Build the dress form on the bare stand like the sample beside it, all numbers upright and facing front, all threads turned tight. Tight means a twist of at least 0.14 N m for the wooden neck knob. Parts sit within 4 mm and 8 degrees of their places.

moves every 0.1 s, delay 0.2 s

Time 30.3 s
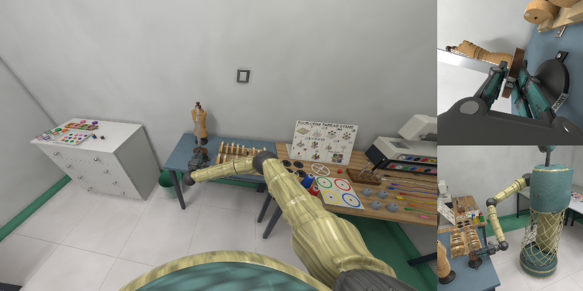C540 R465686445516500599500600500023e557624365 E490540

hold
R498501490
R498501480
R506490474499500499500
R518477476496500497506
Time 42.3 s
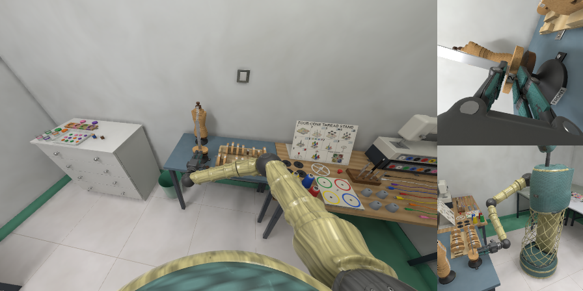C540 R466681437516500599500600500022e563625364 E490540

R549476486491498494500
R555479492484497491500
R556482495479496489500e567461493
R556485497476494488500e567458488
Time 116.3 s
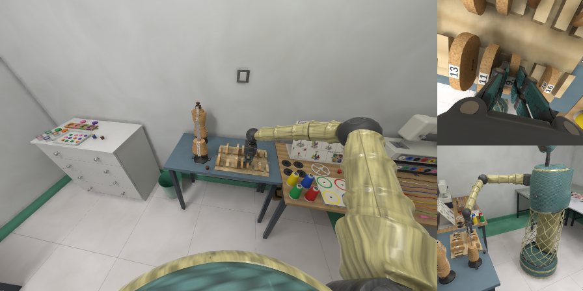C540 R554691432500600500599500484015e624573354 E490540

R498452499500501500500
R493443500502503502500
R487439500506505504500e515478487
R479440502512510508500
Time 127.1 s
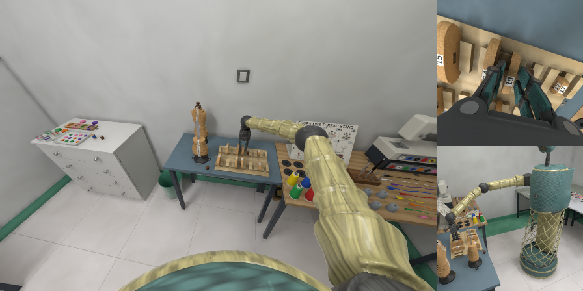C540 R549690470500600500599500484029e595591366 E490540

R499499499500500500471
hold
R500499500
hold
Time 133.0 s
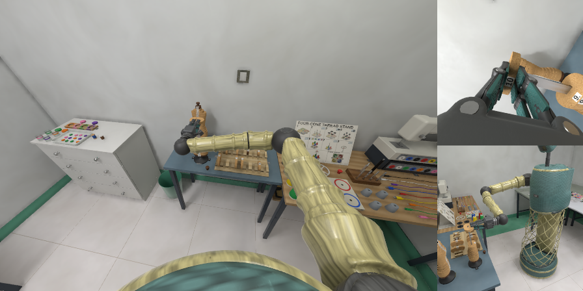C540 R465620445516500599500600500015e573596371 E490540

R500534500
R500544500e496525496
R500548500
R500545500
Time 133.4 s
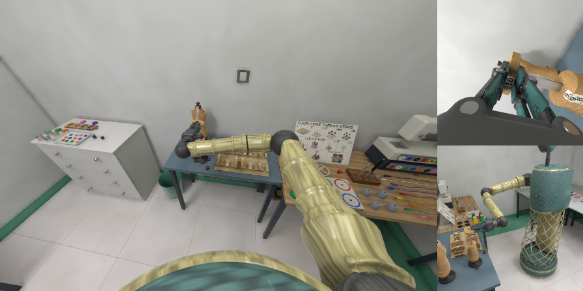C540 R465631445516500599500600500015e571603370 E490540

R500534499
R500521499500500500510
R499509499500500500507
hold
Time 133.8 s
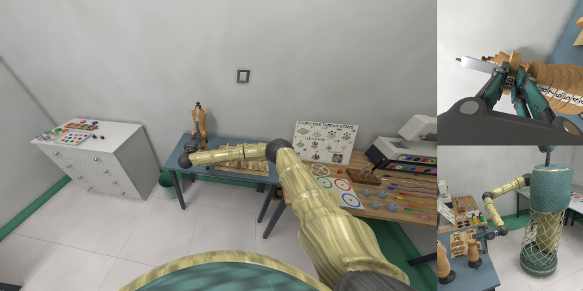C540 R465648445516500599500600500015e569611368 E490540

R500500500
hold
hold
hold
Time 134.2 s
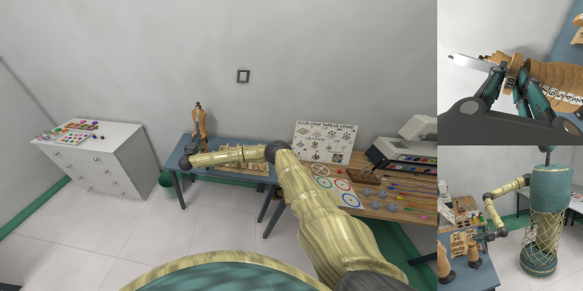C540 R465650445516500599500600500022e568611368 E490540

hold
R498501490
R499503479500500500506
R511499470499499499500e518502497
R527493468497498498500e536495496
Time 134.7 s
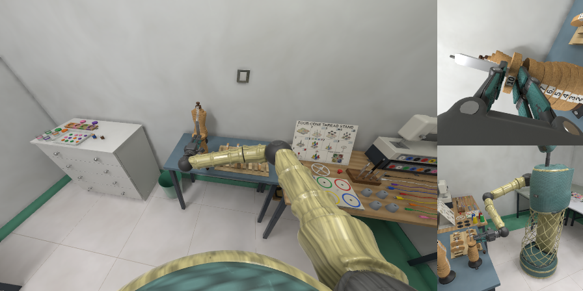C540 R465650438516500599500600500029e569612368 E490540

R543493477490495494500e555483494
R552497490482492488500e567471491
R549500498477489486500
R541503500475487486500
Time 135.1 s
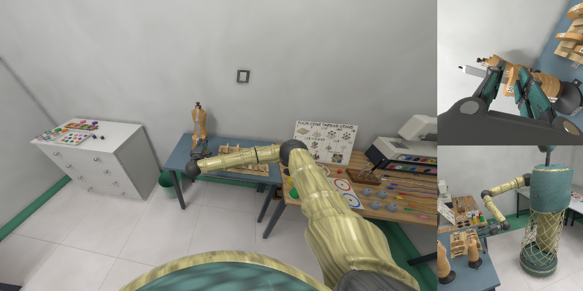C540 R481649430509514599511598485029e591605365 E490540

R537505501474486486500
R535507501474485486500e546464483
R534508501474484487500e541468482
R534509501474483488500
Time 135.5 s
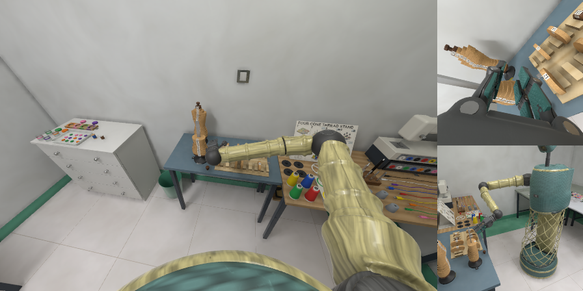C540 R498651431496548587537582456029e614589359 E490540

R532508502475481489500
R531509502476480489500
R530510502477480489500e513475491
R529510503477479489500e506481495
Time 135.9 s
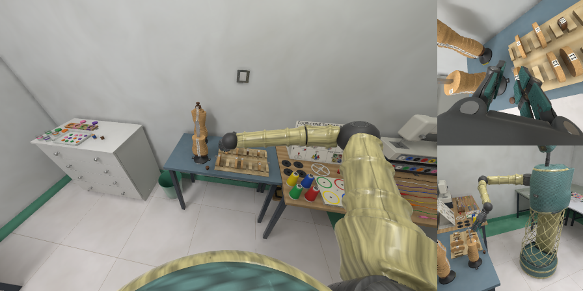C540 R512656431487578562564554446029e627575352 E490540

R528511503478479489500e500487499
R527512502479478489500e495495503
R528513502479478489500
R531517502480478488500
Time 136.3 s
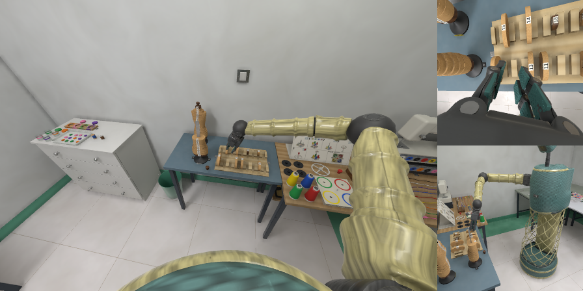C540 R525661432487595529587524458029e628569351 E490540

R535525504484481489500
R536531504488485491500
R526529503493491494500
R512521502
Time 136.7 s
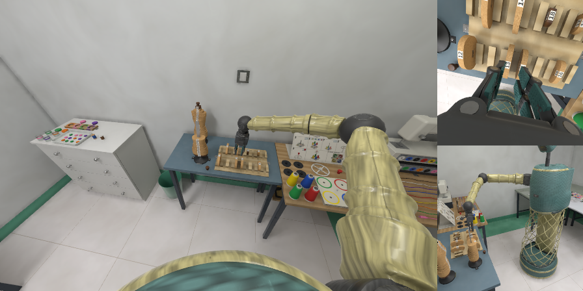C540 R540672434498600502598502482028e623573354 E490540

R504511500
hold
hold
hold
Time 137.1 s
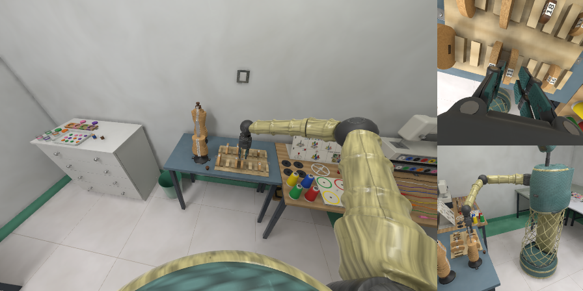C540 R543678434500600500599500484029e623575355 E490540

R500506500
R499513500
R499518500
R500520500
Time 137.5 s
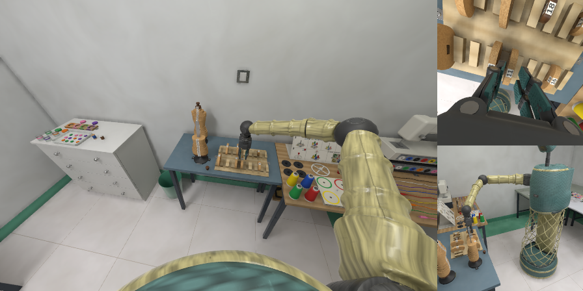C540 R543681434500600500599500484029e622576355 E490540

R501516500
R500511500
hold
hold
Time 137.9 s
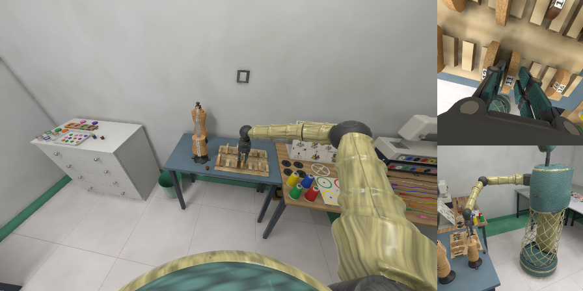C540 R543688434500600500599500484028e620580356 E490540

R499499499500500500471
hold
hold
hold
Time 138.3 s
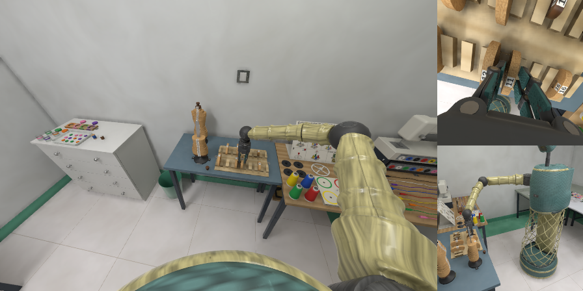C540 R543688434500600500599500484015e620580356 E490540

hold
hold
R500488500
R500476500e507492496
R499463500
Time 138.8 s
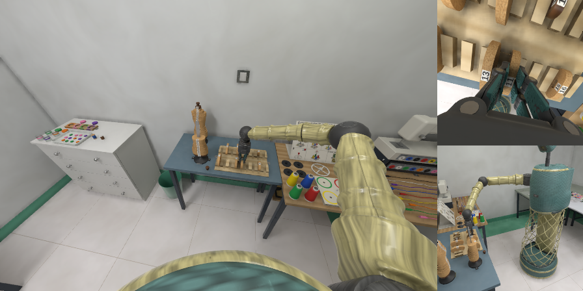C540 R543687434500600500599500484015e621579356 E490540

R499454499
R494444500503503502500
R489439500506506505500
R483441500512511509500
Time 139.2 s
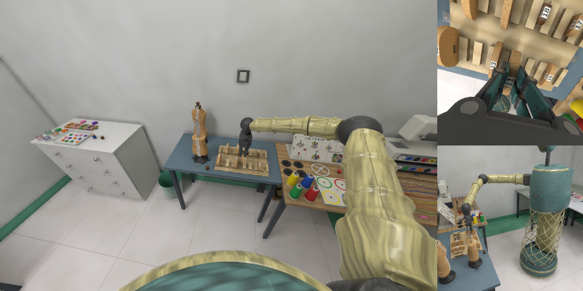C540 R542667434499600502598502482015e625570353 E490540

R477447501518516513500e526486480
R475456501521518515500
R475463501522518516500
R473466502522519516500
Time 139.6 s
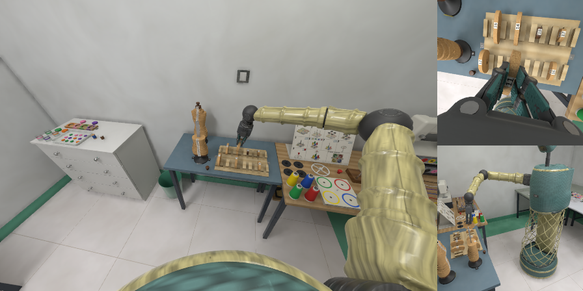C540 R532641435483593533588529463015e635563346 E490540

R470468502522519516500e508504494
R469470502522519516500e502511500
R468472502522519516500e494516507
R466473503523519515500e486519514
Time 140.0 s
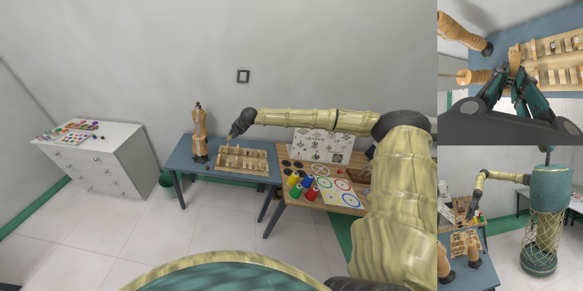C540 R521629436478575563568558455015e638563343 E490540

R465475503523519515500e477523520
R463477503523519515500
R463479504523519515500
R461481505524519515500
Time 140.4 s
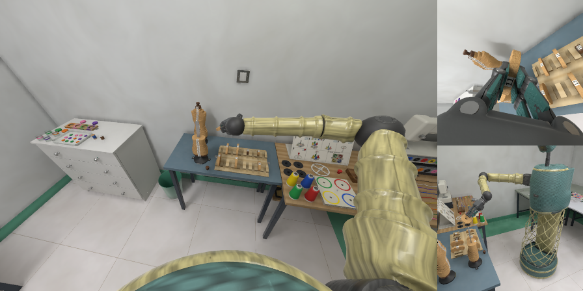C540 R506617437485545588538585463015e629572351 E490540

R458483505523519515500
R453486505521518514500e428528532
R448489506519517512500e424528528
R450497507513512508500
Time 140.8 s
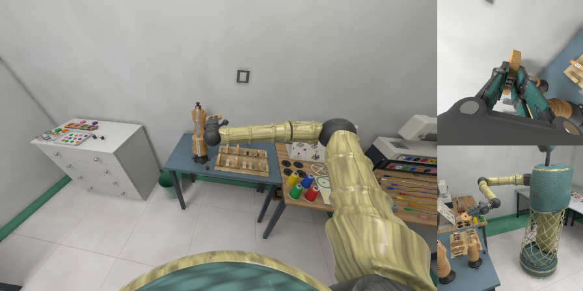C540 R488608439505512599509599487015e604582364 E490540

R455503507507506504500
R466510506503502501500
R477512506
R486513504500500500500
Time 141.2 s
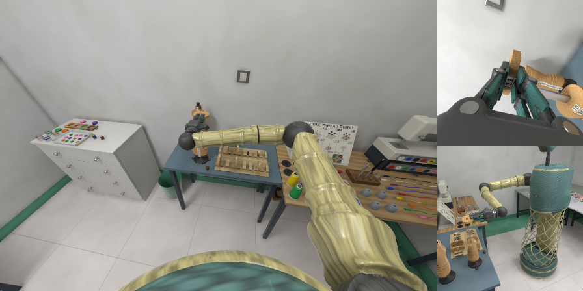C540 R469609442516500599500600500015e579589371 E490540

R491512502
R495508501
hold
hold
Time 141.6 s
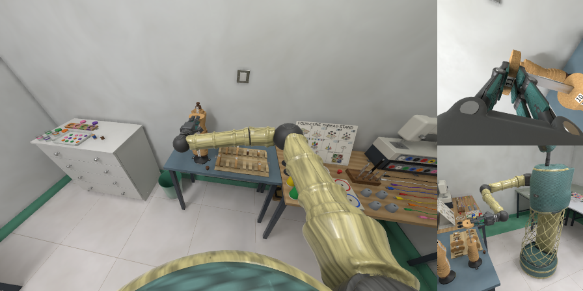C540 R465614443516500599500600500015e574591371 E490540

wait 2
R500501500
R500503500
R500505500
R500505500
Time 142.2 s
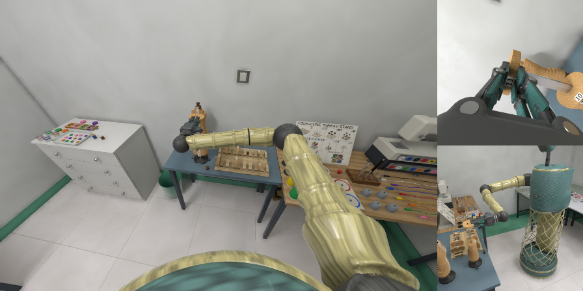C540 R465615443516500599500600500015e573592371 E490540

R500505500
R499505500
R499505499
R500505499
